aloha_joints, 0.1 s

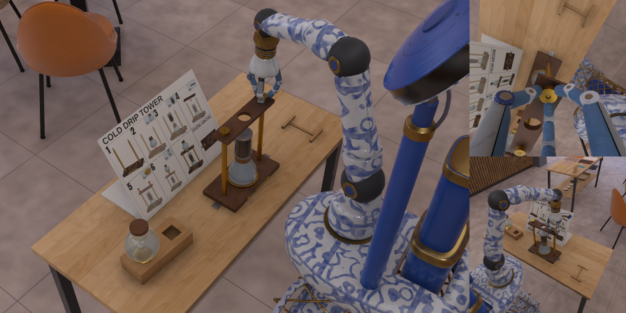R joints 15 14 -9 97 3 70 167, 458 -159 301, 0 1 -100, -98 19 0, 23, tips 0 -19 146, 18 11 146, -15 11 146. Torso joints 471. Base. Camera -211 1041 1435, 38 -59 -71, -84 -55 1
[0.255, 0.236, -0.154, 1.690, 0.046, 1.220, 2.914, 0.16, 0.000, -0.019, 0.146, 0.018, 0.011, 0.146, -0.015, 0.011, 0.146, 0.471, 0.000, 0.000, 0.000]

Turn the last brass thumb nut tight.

[0.264, 0.239, -0.141, 1.685, 0.043, 1.223, 2.809, 0.16, 0.000, -0.020, 0.146, 0.019, 0.011, 0.146, -0.016, 0.013, 0.146, 0.471, 0.000, 0.000, 0.000]
